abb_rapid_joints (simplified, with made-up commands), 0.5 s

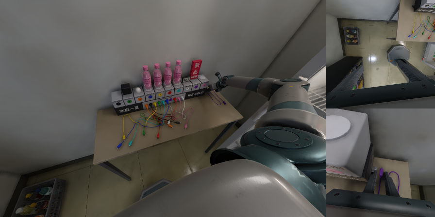R joints 51 73 -78 64 94 -28 -4, 632 -747 19, 56 -8 -82, -14 -99 0, 27. L joints -4 122 21 105 -50 100 -154, 405 475 506, -12 -3 -99, 3 -100 3, 128. Torso joints 813. Base. Head -27 50. Camera 123 -36 684, 58 -29 -76, -45 -89 0
T_ROB_R: MoveAbsJ [51.3,73.1,-77.8,64.4,93.7,-28.1,-3.8], v10, fine, tool0;
T_ROB_R: g_MoveTo 26.7;
T_ROB_L: MoveAbsJ [-3.6,122.2,20.6,105.3,-50.1,100.3,-154.1], v10, fine, tool0;
T_ROB_L: g_MoveTo 128.0;
Set_torso [813.3];
Set_base [0.0,0.0,0.0];
Set_head [-26.6,49.7];

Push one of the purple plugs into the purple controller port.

T_ROB_R: MoveAbsJ [51.3,73.1,-77.7,64.3,93.8,-28.1,-3.9], v10, fine, tool0;
T_ROB_R: g_MoveTo 0.0;
T_ROB_L: MoveAbsJ [-3.6,122.2,20.6,105.2,-50.1,100.3,-154.1], v10, fine, tool0;
